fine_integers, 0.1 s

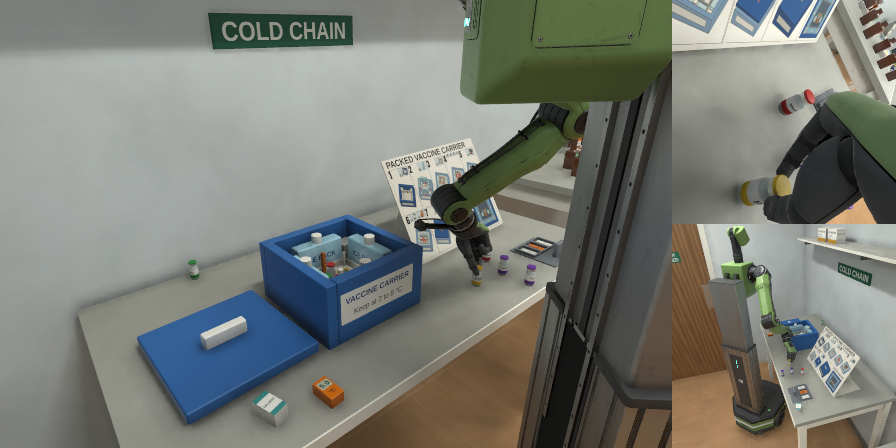R -4 -386 52, -30 13 -94, -39 -92 0, 8, tips 15 30 124, 15 63 125, 6 43 74, -10 40 66. Base. Camera 231 529 548, 11 -92 -39, -99 -10 -4
-386,-38649,5185,-29722,6079,5065,810,1490,3017,12445,1525,6323,12542,610,4333,7374,-975,3994,6581,0,0,0

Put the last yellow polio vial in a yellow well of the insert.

-372,-38640,5167,-29748,6070,5063,0,1593,4138,12148,1727,5315,12249,610,4328,7071,-975,3994,6283,-1,0,4
